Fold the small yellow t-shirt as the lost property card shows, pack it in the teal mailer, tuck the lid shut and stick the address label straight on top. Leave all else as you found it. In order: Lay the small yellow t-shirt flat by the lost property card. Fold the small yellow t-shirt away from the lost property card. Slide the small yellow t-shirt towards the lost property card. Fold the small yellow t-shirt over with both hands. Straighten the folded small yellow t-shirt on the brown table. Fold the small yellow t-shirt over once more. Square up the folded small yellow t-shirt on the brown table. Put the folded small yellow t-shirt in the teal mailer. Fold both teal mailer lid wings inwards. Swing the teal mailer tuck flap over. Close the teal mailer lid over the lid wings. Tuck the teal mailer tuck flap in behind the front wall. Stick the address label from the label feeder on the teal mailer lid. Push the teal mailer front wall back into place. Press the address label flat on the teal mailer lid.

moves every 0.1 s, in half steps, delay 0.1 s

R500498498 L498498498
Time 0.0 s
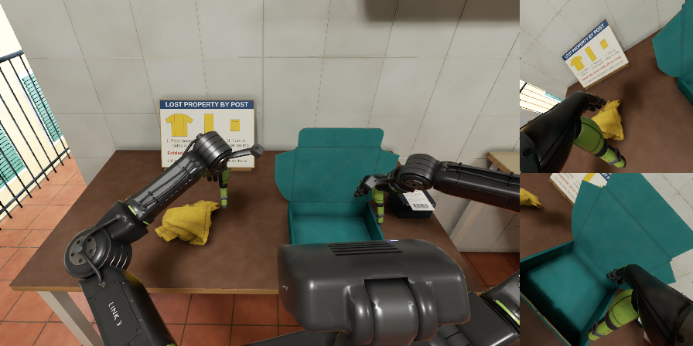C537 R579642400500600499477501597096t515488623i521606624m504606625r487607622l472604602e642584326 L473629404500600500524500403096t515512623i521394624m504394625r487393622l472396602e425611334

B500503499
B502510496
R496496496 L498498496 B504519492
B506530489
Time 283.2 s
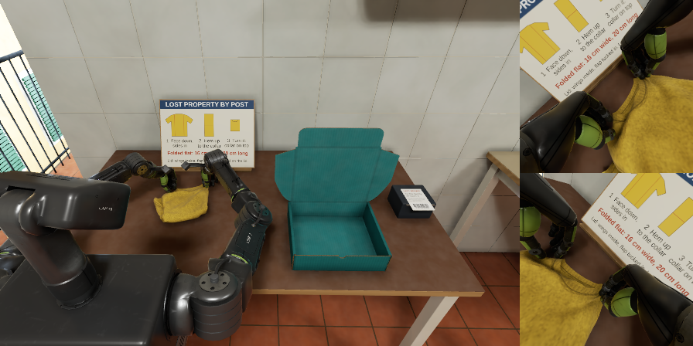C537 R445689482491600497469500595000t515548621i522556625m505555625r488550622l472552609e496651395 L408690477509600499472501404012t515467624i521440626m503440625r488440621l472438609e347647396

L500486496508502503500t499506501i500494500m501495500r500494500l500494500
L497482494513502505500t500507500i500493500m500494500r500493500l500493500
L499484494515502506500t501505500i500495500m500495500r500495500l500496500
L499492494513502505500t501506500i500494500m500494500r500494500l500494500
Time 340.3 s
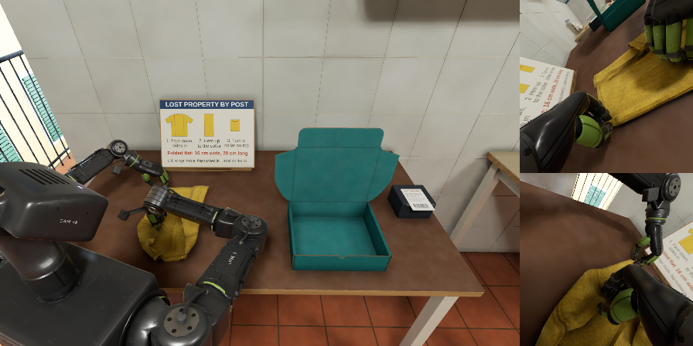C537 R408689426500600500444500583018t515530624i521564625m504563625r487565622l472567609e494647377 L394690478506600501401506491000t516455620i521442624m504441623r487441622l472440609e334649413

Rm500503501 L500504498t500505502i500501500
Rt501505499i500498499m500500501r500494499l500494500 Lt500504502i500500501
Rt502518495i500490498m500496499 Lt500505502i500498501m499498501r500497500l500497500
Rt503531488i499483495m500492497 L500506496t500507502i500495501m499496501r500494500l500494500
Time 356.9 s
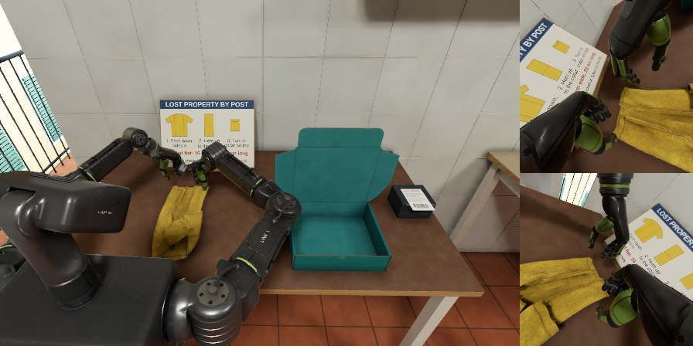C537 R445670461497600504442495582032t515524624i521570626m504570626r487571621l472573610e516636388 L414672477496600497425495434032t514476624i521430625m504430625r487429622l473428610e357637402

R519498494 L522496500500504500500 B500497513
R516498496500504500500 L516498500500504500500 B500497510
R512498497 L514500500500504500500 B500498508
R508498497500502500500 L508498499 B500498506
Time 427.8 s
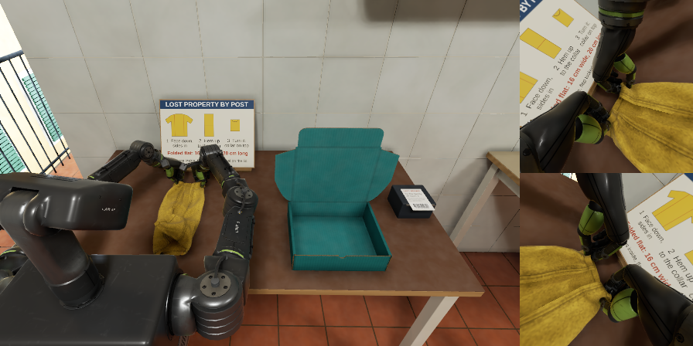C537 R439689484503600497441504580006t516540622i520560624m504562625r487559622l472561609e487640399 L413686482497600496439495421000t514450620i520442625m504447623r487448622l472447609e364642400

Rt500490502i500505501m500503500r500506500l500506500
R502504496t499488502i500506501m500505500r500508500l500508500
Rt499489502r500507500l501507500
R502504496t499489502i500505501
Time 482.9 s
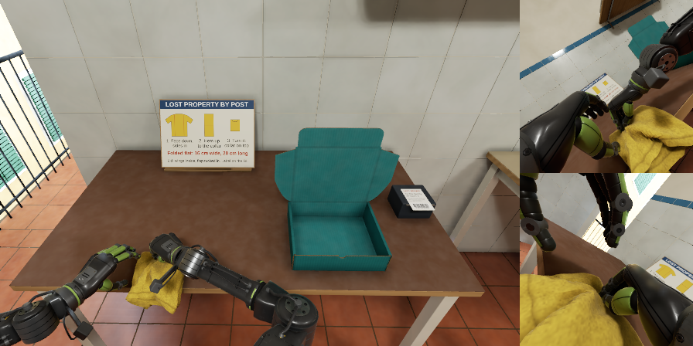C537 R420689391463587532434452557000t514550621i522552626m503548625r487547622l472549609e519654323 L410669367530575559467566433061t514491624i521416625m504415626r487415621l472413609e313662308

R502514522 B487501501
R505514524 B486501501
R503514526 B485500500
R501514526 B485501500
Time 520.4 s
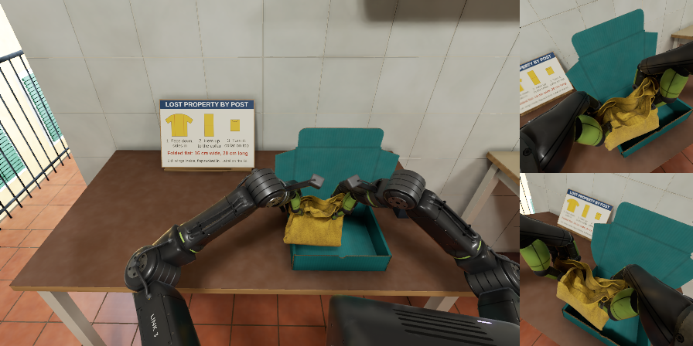C537 R550637387464593501490495599002t515537624i520556625m503552628r487547622l472549609e630638339 L527636387535594501489505401000t519453620i519437626m503440625r487445622l472443610e447630339

B510464501
B508471500
B505478500
B503485500
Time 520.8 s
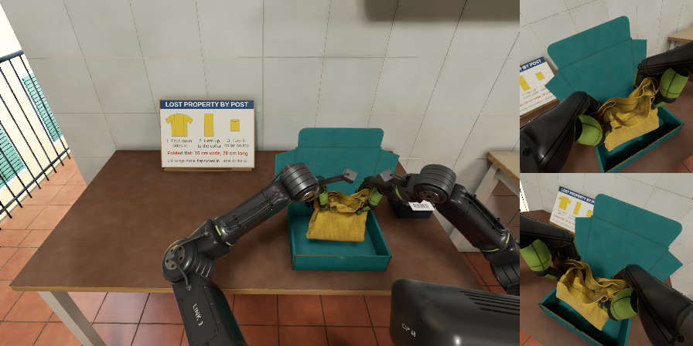C537 R569637392464593501490495599002t515537624i520556625m503552628r487547622l472549609e646638343 L546636392535594501489505401000t519453620i519437626m503440625r487445622l472443610e463630343

hold
hold
hold
hold
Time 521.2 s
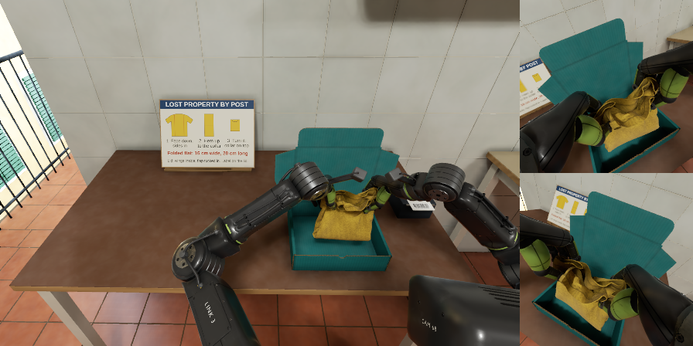C537 R573636393464593501490495599002t515537624i520556625m503552628r487547622l472549609e650638344 L549636393535594501489505401000t519453620i519437626m503440625r487445622l472443610e467630344

hold
hold
hold
hold
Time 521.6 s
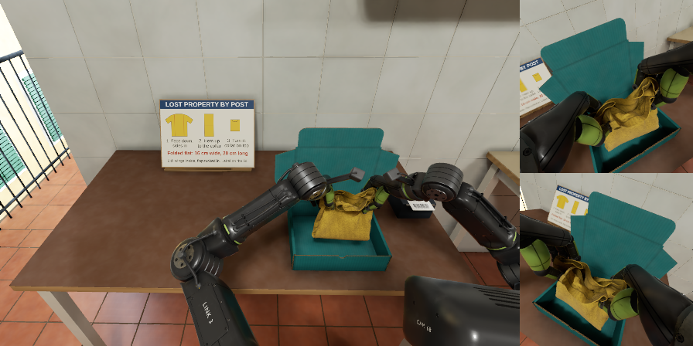C537 R573637393464593501490495599002t515537624i520556625m503552628r487547622l472549609e650638344 L549636393536593501489505401000t519453620i519437626m503440625r487445622l472443610e467630344

hold
hold
R500504496 L500504496
R502510496 L502512496
R501516494 L502518496
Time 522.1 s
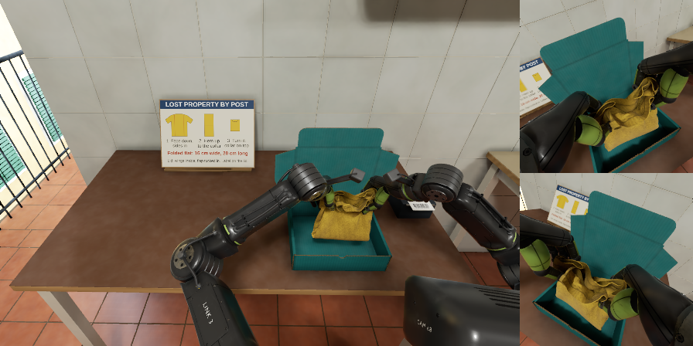C537 R572637393464593501490495599002t515537624i520556625m503552628r487547622l472549609e650639344 L549637393536593501489505401000t519453620i519437626m503440625r487445622l472443610e467631344

R501522494 L501522494
R501526494 L499526494
R501526494498500500500 L499528494498500500500
R501526494 L501530494
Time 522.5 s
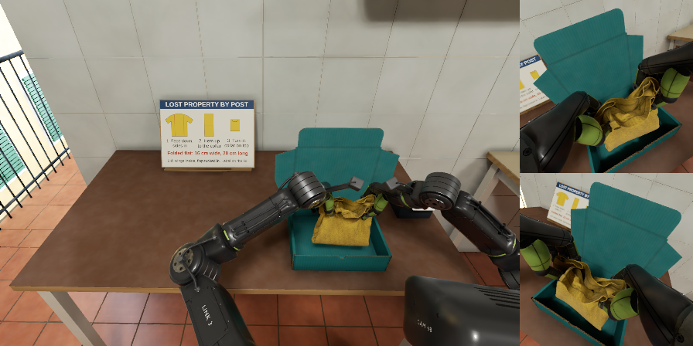C537 R573642392464593501490495599002t515537624i520556625m503552628r487547622l472549609e651642342 L549642392535594501489505401000t519453620i519437626m503440625r487445622l472443610e466634343

R501528494 L502528496
R502528496500502500500 L500528496
R500528498498502500500 L500528496500502498500
R500528498 L502530498498502498500
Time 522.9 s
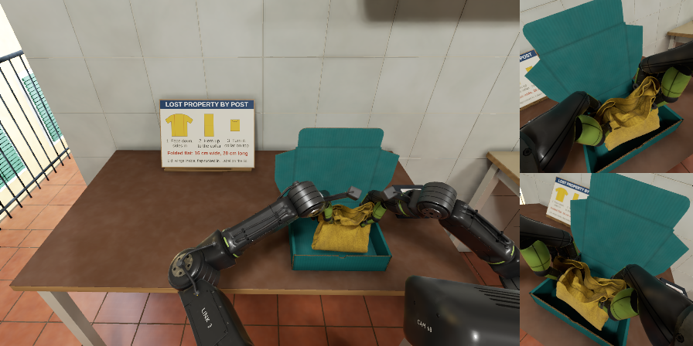C537 R573648391464593501491495599002t515537624i520556625m503552628r487547622l472549609e653646341 L549648391535594500489504401000t519453620i519437626m503440625r487445622l472443610e465637342

R500530498498500500500 L500530500
R502530498496500500500 L500532500496500500500
R500532500494500501500 L500532500494500501500
R500530502494500501500 L500528500494500501500
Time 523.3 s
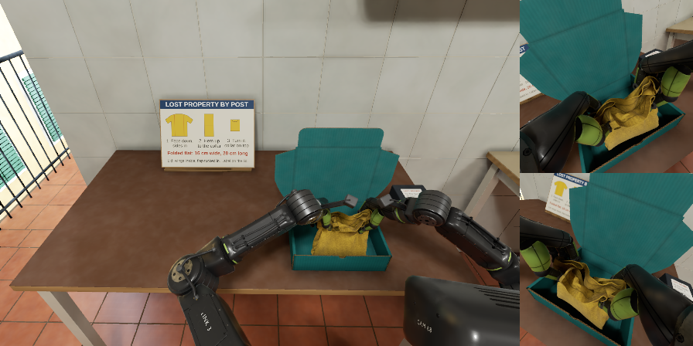C537 R573656391464593499491498600002t515537624i520556625m503552628r487547622l472549609e653650339 L549656391536593497488502401000t519453620i519437626m503440625r487445622l472443610e464642341

R500526502494500499500 L500524502494500501500
R501518508490500499500 L501518508490500499500
R500512516486500500500 L500512516486500500500
R499508526484500502500 L501508526486500500500
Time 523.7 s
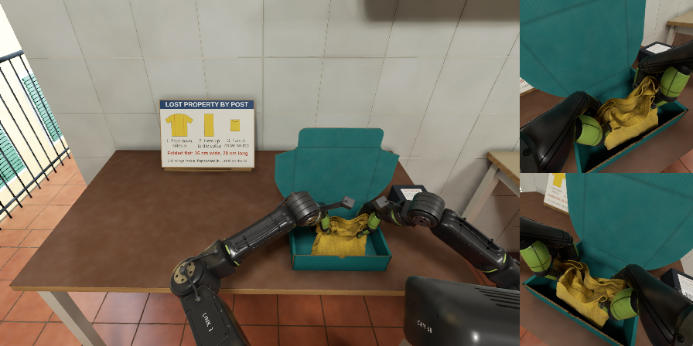C537 R573661392464593492491505599002t515537624i520556625m503552628r487547622l472549609e653652339 L549661393536593491488495401000t519453620i519437626m503440625r487445622l472443610e465644341

R500506532484500502500 L502506532484500500500
R500506534484500500500 L500506534484498500500
R502508532484500500500 L500506534486498502500
R501510530486500500500 L499508530486500502500
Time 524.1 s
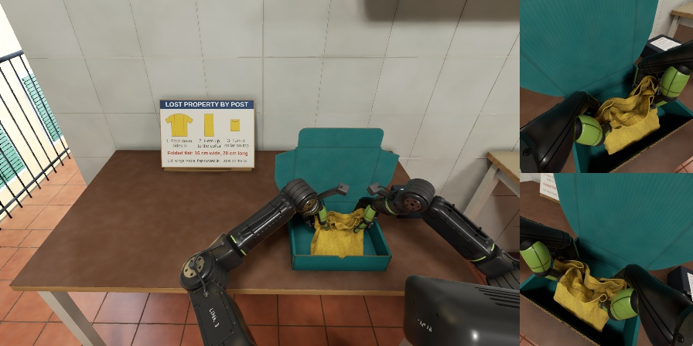C537 R573663399464591481491517598002t515537624i520556625m503552628r487547622l472549609e648650342 L549663400536591480489483402000t519454620i519437626m503440625r487445622l472443610e469643344

R501512528486500500500 L501512526486500500500
R501516524486500500500 L501516524486500500500
R498520522488502501500 L501520524488500501500
R500520522488502501500 L500520522488500501500
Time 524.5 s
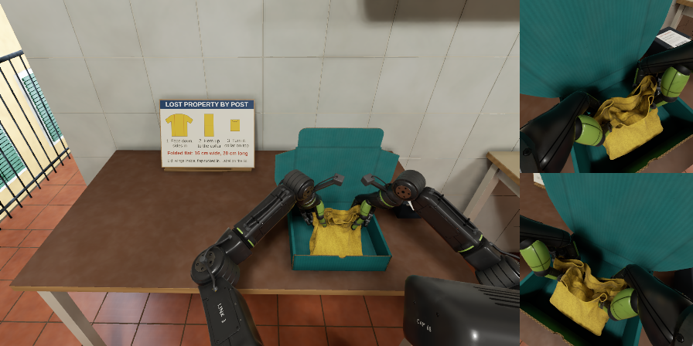C537 R573667405464589471491527596002t515537624i520556625m503552628r487547622l472549609e643649345 L549667405536589470488473405000t519454620i519437626m503440625r487445622l472443610e475643347

R500522520488500499500 L500520520488500499500
R500522520488500499500 L500520520488500499500t503469481
R500522518490500499500 L502522520490500501500
R500522518492500501500 L500522518492498501500
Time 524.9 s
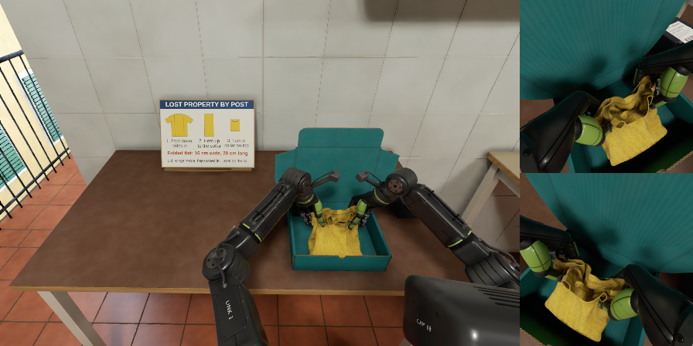C537 R573672410463585463491536593002t515537624i520556625m503552628r487547622l472549609e638648347 L549672410536585462488464408000t519454621i519437626m503440625r487445622l472443610e481643349

R500522516492500501500 L500522516494498501500t503469480i500527489
R502522514494500499500 L500522514494500501500m501513494
R499520510494500499500 L501518510494500501500
R501514508 L501514508496500500500r501501500l500501500
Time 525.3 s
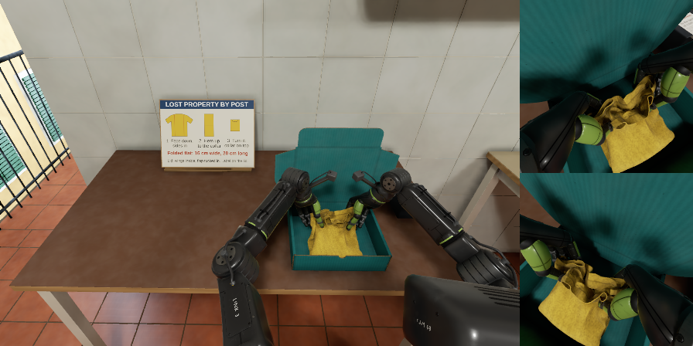C537 R574677413464583458491541591002t515537624i520556625m503552628r487547622l472549609e633648348 L549677414535583457489459410000t521454621i525437626m503440625r487445622l472443610e487643350

R500508504498500500500 L500510504498500500500m502513494
R500504502498502500500 L500504502
hold
R500498498500500500500
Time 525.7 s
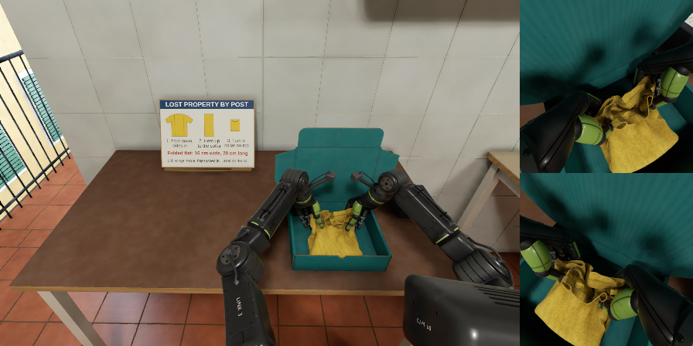C537 R573679415463582456491543590002t515537624i520556625m503552628r487547622l472549609e631648349 L550679415535583456489457410000t522454621i525437626m504440625r488446622l472444610e489643351

hold
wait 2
R500498496 L499498494498500498500
R501500492498500500500 L499500492
R501502490 L499502490498500500500e498496502
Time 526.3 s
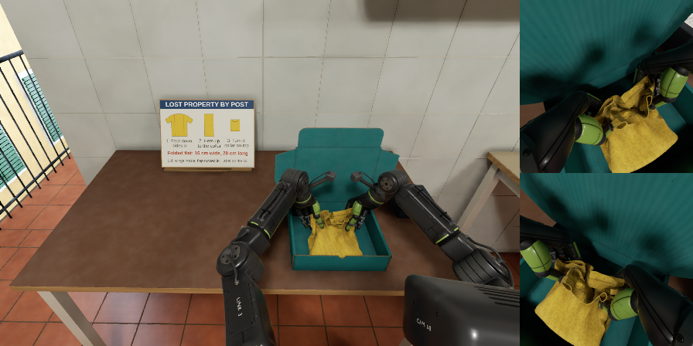C537 R573679414463582456491543590002t515537624i520556625m503552628r487547622l472549609e631648349 L550679414536582455488456411000t522454621i525437626m505440625r488446622l472444610e489643351

R501502488498500500500 L501502488496500500500
R501502488496500498500 L501502488
R501504488 L499504488496500500500
R501502490498500500500 L499502490
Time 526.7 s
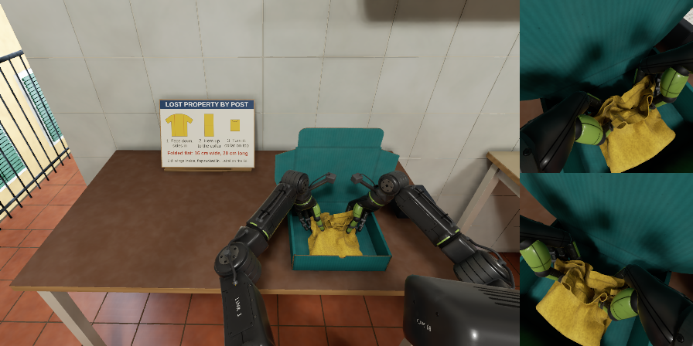C537 R574680412464581455491545589002t515537624i520556625m503552628r487547622l472549609e632649348 L550680412536581454488455412000t522454621i525437626m505440625r488446622l472444610e488643350

R501500492498500500500 L499500492498500498500
Lt500468479
R498498496
hold
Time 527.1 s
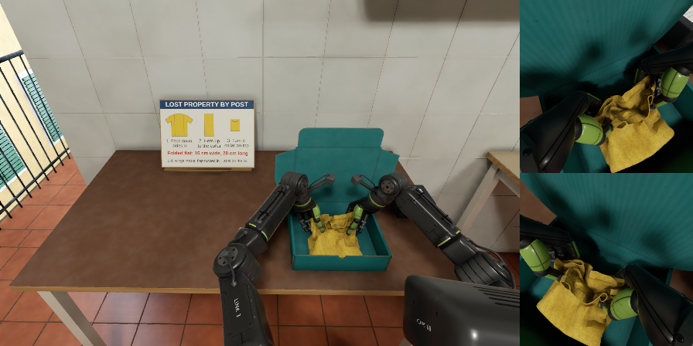C537 R574681411464581454491546588002t515537624i520556625m503552628r487547622l472549609e632650348 L550680411536580452488453412000t522454621i525437626m505440625r488446622l472444610e487644350

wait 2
R500490496502500500500 L502490496502500502500
R499480494504500500500 L501482494506500501500
R501472494508500501500e514488500 L499472492508500501500
R501466492510500501500 L499468490510500499500
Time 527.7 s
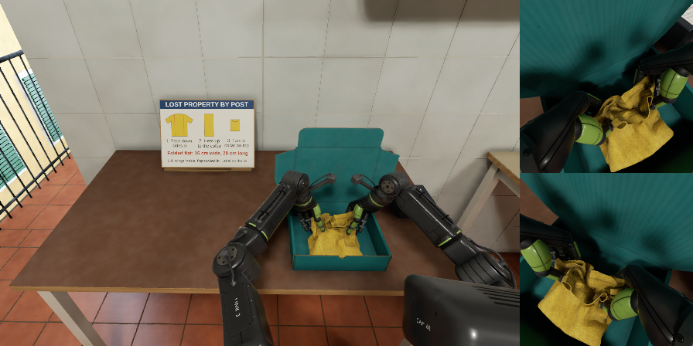C537 R574679411464582455491545589002t515537624i520556625m503552628r487547622l472549609e633649348 L550679411535581454489455411000t522454621i525437626m505440625r488446622l472444610e486643350

R501464488510500501500 L501464488512500499500
R498464484510500501500 L500464486512500501500
R500466484512500499500 L500464484512500501500
R500466482514500498500 L500466482512502501500
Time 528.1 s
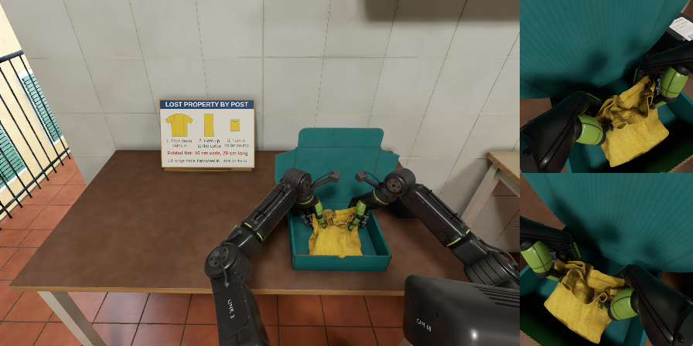C537 R573672409463585462491538592002t515537624i520556625m503552628r487547622l472549609e637648347 L550672409535585461489463408000t522454621i525437626m505440625r488446622l472444610e482642349

R502466478514500500500 L500468478514502500500
R499466474514500500500 L499468474514500498500
R499468470514500500500 L501470470514500498500
R498472468514500500500 L500472468514500500500
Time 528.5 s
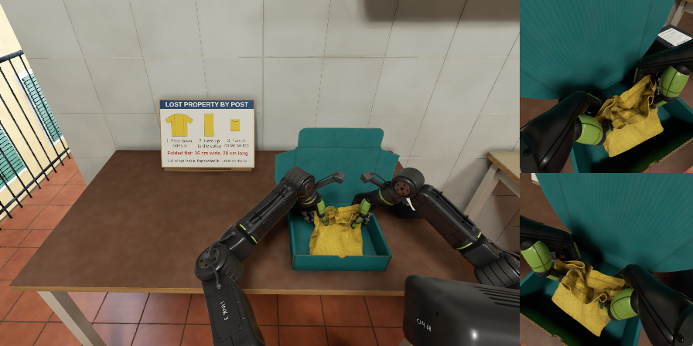C537 R574665405464589471491527596002t515538624i520556625m503552628r487547622l472549609e643648345 L550666406535589470488472405000t522454621i525437626m505440625r488446622l472444610e477641347

R500476468514500500500 L498474466514500500500
R500478466514500500500 L498478466514500498500
R500480464514500498500 L498482462514500498500
R500482460514500498500 L500484460516502500500i494527488e472496487
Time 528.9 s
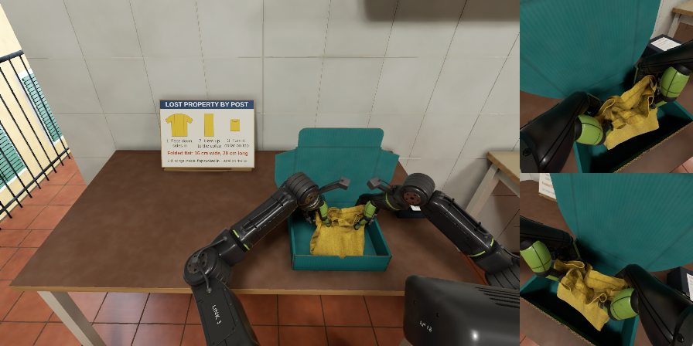C537 R573661399463591481491516598002t515538624i520556625m503553628r487547622l472549609e648648343 L550661399536591480489483402000t522454621i525437626m505440625r488446622l472444610e471641345

R499486458514500500500 L499486458516502500500
R500490460514500500500 L500488460514500500500
R498494468512500501500m503481489 L498496468510500499500
R500500478508500499500 L500502478508500499500
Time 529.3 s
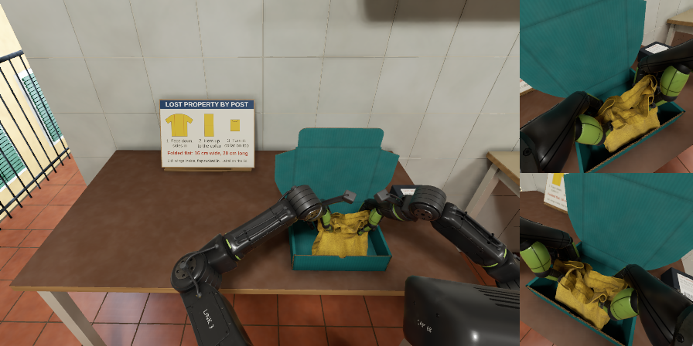C537 R573658391464593492491505599001t515538624i520556625m503553628r487547622l472549609e653650340 L550658391535593491488495401000t522453621i524437626m505440625r488446622l472444610e465641342

R498508486 L499508488
R499512492 L501512492
R500508496 L501508494
hold
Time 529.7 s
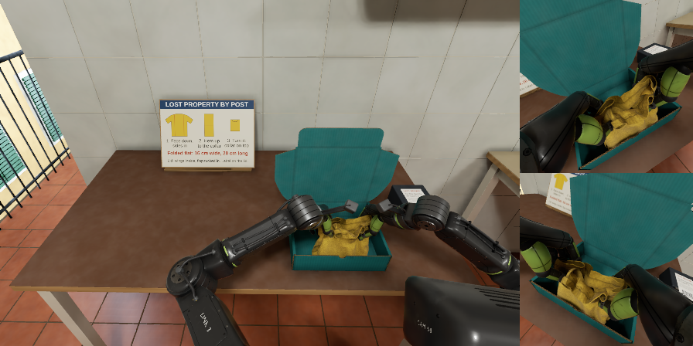C537 R573659388464593495491502600001t515538624i520557625m502553628r487547622l472549609e654652338 L550660388536593494488498401000t522453621i524437626m505440625r488446622l472444610e463643340

hold
hold
hold
hold
hold
L500498498
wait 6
R500504500498500500500 L498502502498500500500
R500508504494500501500 L497508506496500500500
